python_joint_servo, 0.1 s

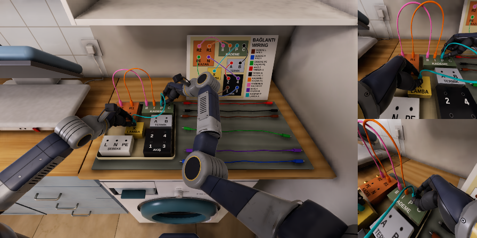R joints -31 59 46 53 8 -73 -16, 649 69 969, -15 59 -80, 94 34 7, 0, tips 19 39 122, 16 58 125, 7 45 63, -10 43 56, -22 42 51. L joints 72 60 -93 111 39 -49 76, 526 185 970, 25 -55 -79, -94 -34 -6, 0, tips 16 -38 124, 16 -58 126, 7 -45 63, -10 -43 56, -22 -42 51. Torso joints 596. Base. Head 0 48. Camera 108 0 1455, 67 0 -74, 0 -100 0
right.servo_j([-0.549, 1.035, 0.808, 0.924, 0.142, -1.274, -0.277])
right.gripper.move(0.000)
right.move_thumb(0.019, 0.039, 0.122)
right.move_index(0.016, 0.058, 0.125)
right.move_middle(0.007, 0.045, 0.063)
right.move_ring(-0.010, 0.043, 0.056)
right.move_little(-0.022, 0.042, 0.051)
left.servo_j([1.265, 1.044, -1.616, 1.936, 0.688, -0.850, 1.320])
left.gripper.move(0.000)
left.move_thumb(0.016, -0.038, 0.124)
left.move_index(0.016, -0.058, 0.126)
left.move_middle(0.007, -0.045, 0.063)
left.move_ring(-0.010, -0.043, 0.056)
left.move_little(-0.022, -0.042, 0.051)
torso.move(0.596)
base.move(0.000, 0.000, 0.000)
head.move(0.000, 0.839)

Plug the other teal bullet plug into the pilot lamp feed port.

right.servo_j([-0.548, 1.042, 0.802, 0.913, 0.126, -1.283, -0.267])
right.move_thumb(0.017, 0.063, 0.111)
right.move_index(0.022, 0.031, 0.111)
right.move_little(-0.021, 0.041, 0.051)
left.servo_j([1.248, 1.064, -1.618, 1.931, 0.696, -0.861, 1.339])
left.move_thumb(0.019, -0.069, 0.110)
left.move_index(0.022, -0.026, 0.110)
left.move_little(-0.021, -0.041, 0.051)
torso.move(0.594)
